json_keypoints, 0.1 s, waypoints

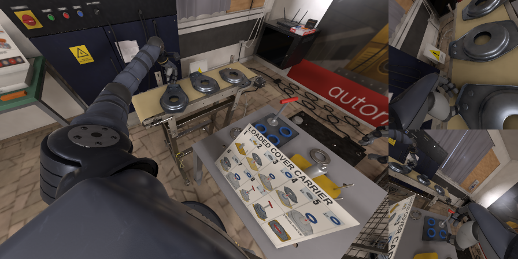R 520 -220 1093, 26 27 -93, 66 66 37, 22, tips 15 28 125, 24 65 125, 7 65 125, -10 40 66, -22 39 60. L 575 586 922, -25 -5 -97, -95 -19 26, 23, tips 11 -28 124, 25 -67 126, 6 -64 125, -10 -40 66, -22 -40 58. Base. Head 38 54. Camera 109 46 1399, 46 36 -81, 62 -79 0
{"right": {"points": [488.6, -252.2, 1204.0, 506.1, -234.0, 1084.8, 533.7, -206.3, 1100.6], "thumb": [15.2, 28.2, 124.6], "index": [23.6, 65.5, 125.3], "middle": [6.5, 65.3, 125.1], "ring": [-9.6, 40.3, 66.4], "little": [-21.5, 39.4, 59.6]}, "left": {"points": [605.0, 592.4, 1038.2, 554.6, 582.4, 927.7, 594.9, 590.6, 916.7], "thumb": [11.1, -27.9, 123.6], "index": [24.9, -66.7, 125.7], "middle": [6.2, -64.3, 124.9], "ring": [-9.9, -40.2, 65.6], "little": [-21.8, -40.2, 58.3]}, "base": [0.0, 0.0, 0.000], "head": [0.664, 0.942]}

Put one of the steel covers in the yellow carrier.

{"right": {"points": [488.6, -251.9, 1204.4, 506.3, -233.2, 1085.3, 533.7, -205.9, 1101.0], "thumb": [14.9, 28.4, 124.3], "middle": [6.5, 65.1, 125.2], "ring": [-9.6, 40.4, 66.6], "little": [-21.5, 39.2, 59.3]}, "left": {"points": [582.0, 584.2, 1058.8, 525.2, 572.9, 950.0, 578.0, 583.5, 935.7], "thumb": [14.1, -19.9, 124.6], "index": [24.7, -71.9, 125.9], "middle": [6.2, -73.3, 125.9], "ring": [-9.9, -39.8, 65.1], "little": [-21.7, -40.1, 58.6]}, "head": [0.660, 0.939]}
